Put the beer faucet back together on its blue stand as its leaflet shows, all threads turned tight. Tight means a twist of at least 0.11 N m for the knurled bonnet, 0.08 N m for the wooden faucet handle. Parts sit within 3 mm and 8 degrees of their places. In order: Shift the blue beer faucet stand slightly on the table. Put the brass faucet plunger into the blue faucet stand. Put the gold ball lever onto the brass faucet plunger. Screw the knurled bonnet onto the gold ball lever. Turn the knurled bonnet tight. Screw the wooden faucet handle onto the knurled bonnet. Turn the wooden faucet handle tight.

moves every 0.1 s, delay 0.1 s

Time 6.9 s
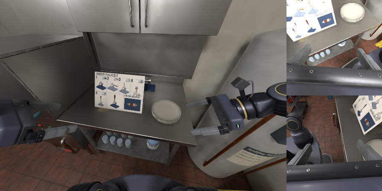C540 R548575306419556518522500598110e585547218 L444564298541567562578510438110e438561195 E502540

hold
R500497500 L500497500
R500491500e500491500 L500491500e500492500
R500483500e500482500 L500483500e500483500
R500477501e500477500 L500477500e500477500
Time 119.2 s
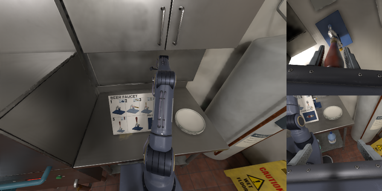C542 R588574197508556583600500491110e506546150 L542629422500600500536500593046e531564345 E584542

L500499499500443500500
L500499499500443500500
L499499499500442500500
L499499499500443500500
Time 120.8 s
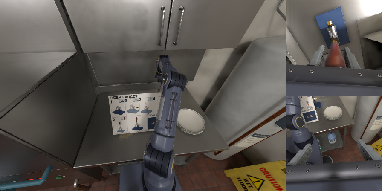C542 R588574197508556583600500491110e506546150 L542629422500600500481500402046e541565344 E584542

L500498499500444500500
L499499499500443500500
L499500499500453500460
L499499499500475500460
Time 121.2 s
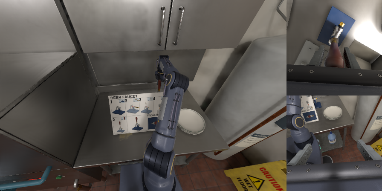C542 R588574197508556583600500491110e506546150 L542629422500600500558500418046e544566343 E584542

L499499499500493500460
hold
hold
L500499499501500500490
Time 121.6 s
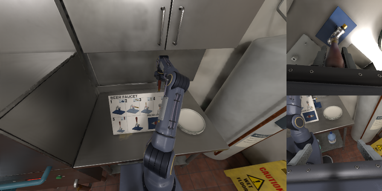C542 R588574197508556583600500491110e506546150 L542629422500600500568500426034e545567344 E584542

L500499499501510500490
L500499499500532500490
L499499499500550500500
L499499499500556500500
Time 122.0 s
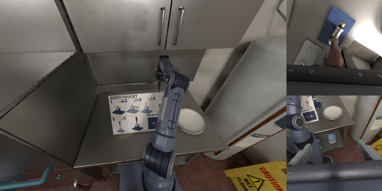C542 R588574197508556583600500491110e506546150 L542629422500600500543500410034e544566343 E584542

L499499499500556500500e496500500
L499499499500556500500
L499499499500556500500
L499499499500556500500
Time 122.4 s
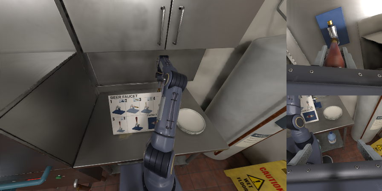C542 R588574197508556583600500491110e505546150 L541629422500600500463500407034e542565343 E584542

L500499499500557500500
L500499499500557500500
L500499499500557500500
L500499499500557500500
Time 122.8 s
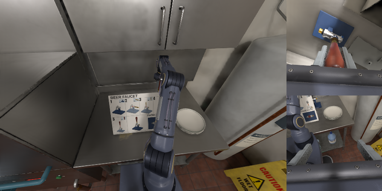C542 R588574197508556583600500491110e506546150 L542629422500600500407500464034e539564343 E584542

L500499499500556500500
L499499499500557500500
L499499499500558500500
L499499499500557500500
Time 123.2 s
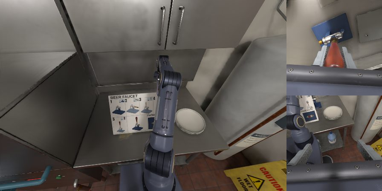C542 R588574197508556583600500491110e506546150 L542629422500600500411500545034e536564344 E584542

L500499499500556500500
L500499499500557500500
L500499499500557500500
L499499499500557500500
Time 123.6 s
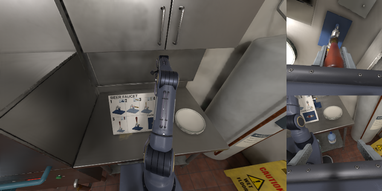C542 R588574197508556583600500491110e506546150 L542629422500600500472500596034e534564344 E584542

L499499498501557500500
L500499498501556500500
L500499499500557500500
L500499499499558500500
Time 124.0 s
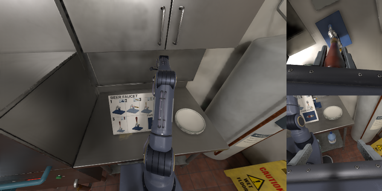C542 R588574197508556583600500491110e506546150 L542629422499600500551500586034e531563344 E584542

L499499499500548499500
L500499499500526499500
hold
L500499499500503500500
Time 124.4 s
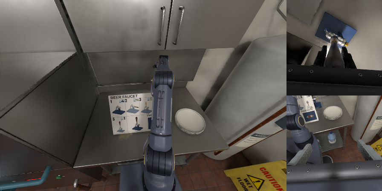C542 R588574197508556583600500491110e506546150 L542629422500600500587500549034e529564345 E584542

hold
hold
hold
L500499499501490500500
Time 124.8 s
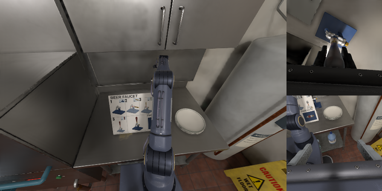C542 R588574197508556583600500491110e506546150 L542629422500600499587500549034e529564345 E584542

L500499499501478500500
L500499499500473500500
L500499499500474500500
L500499499500483500500
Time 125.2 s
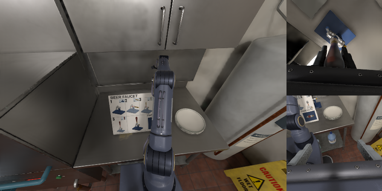C542 R588574197508556583600500491110e506546150 L542629422500600500569500572034e530564345 E584542

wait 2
L499499499500500500540
L499499499500500500540
L499499499500500500540
L500499499501500500540
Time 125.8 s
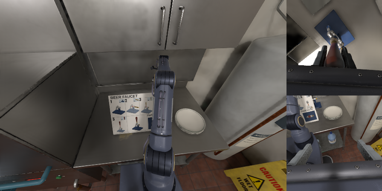C542 R588574197508556583600500491110e506546150 L542629422500600500561500579034e530564345 E584542

L500499499501500500540
L500498498500500500539
hold
hold
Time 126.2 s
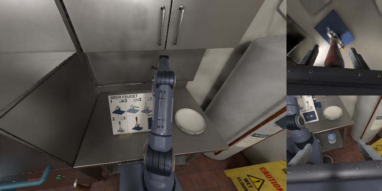C542 R588574197508556583600500491110e506546150 L542629422500600500561500579074e530564344 E584542

hold
hold
L501499498
L508499492
L516499486
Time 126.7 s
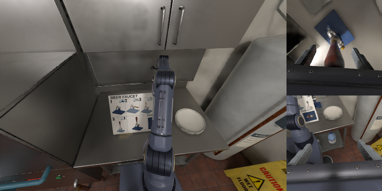C542 R588574197508556583600500491110e506546150 L542629421500600500561500579086e530564344 E584542

L523497481502501502500
L527496479504500505500
L524492481507500508500
L519490485509500512500
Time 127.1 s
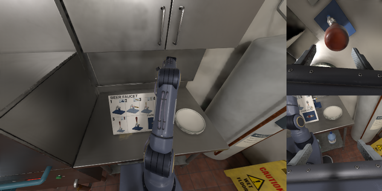C542 R588574197508556583600500491110e506546150 L552628414495600504561500579086e533558339 E584542

L517486488512500516500
L517484489515500519500
L519481489518500522500
L520479488518500523500
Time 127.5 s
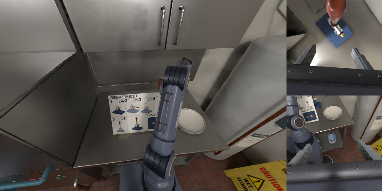C542 R588574197508556583600500491110e506546150 L560623409471593522561500579086e538552330 E584542

L517481490515500519500
L512486493511500514500
L504493497506500508500
hold
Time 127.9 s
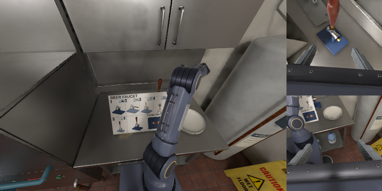C542 R588574197508556583600500491110e505546150 L566616406450577539561500579086e545551326 E584542

L499499499
L499500499
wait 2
L499500499
L498500499
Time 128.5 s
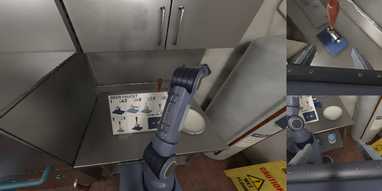C542 R588574197508556583600500491110e505546150 L566616406449577540561500579086e546551326 E584542

hold
hold
hold
hold
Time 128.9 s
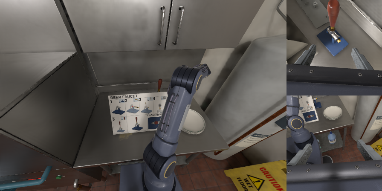C542 R588574197508556583600500491110e505546150 L566616406449577540561500579086e545551326 E584542

hold
hold
hold
hold
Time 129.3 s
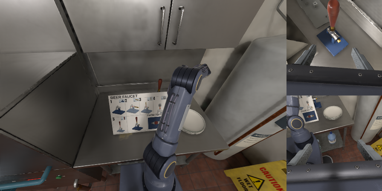C542 R588574197508556583600500491110e505546150 L566616406449577540561500579086e545551326 E584542

hold
hold
hold
hold
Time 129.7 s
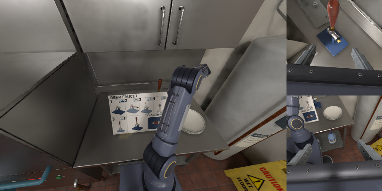C542 R588574197508556583600500491110e505546150 L566616406449577540561500579086e545551326 E584542

done
